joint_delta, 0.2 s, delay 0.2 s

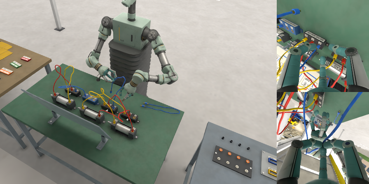R joints 31 10 -29 110 -132 86 32, 454 97 226, 8 94 -34, -100 9 0, 2, tips 0 -10 133, 8 6 132, -6 5 132. L joints 42 47 -42 114 96 -97 37, 496 199 126, 27 -38 -88, -68 58 -46, 40, tips 0 27 146, 25 -14 147, -25 -15 147. Torso joints 438. Base. Camera 1383 710 1234, -64 -28 -71, -45 89 6

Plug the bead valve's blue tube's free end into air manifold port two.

R472495499466507484449498t500505497i495496497m503496497 L373498548623472586274501t500501500i500500500m500501500 B500500500
